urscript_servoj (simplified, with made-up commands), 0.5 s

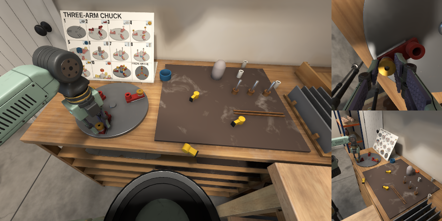R joints -101 100 74 126 72 97 -80, 522 215 910, -1 0 -100, 78 -62 0, 27. Torso joints 612. Camera 232 -4 1336, 63 -4 -78, -6 -100 0
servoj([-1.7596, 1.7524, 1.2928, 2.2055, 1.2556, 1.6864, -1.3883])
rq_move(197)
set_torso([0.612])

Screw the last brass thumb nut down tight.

servoj([-1.7472, 1.7177, 1.2805, 2.2064, 1.2805, 1.7181, -0.3111])
rq_move(217)
set_torso([0.614])
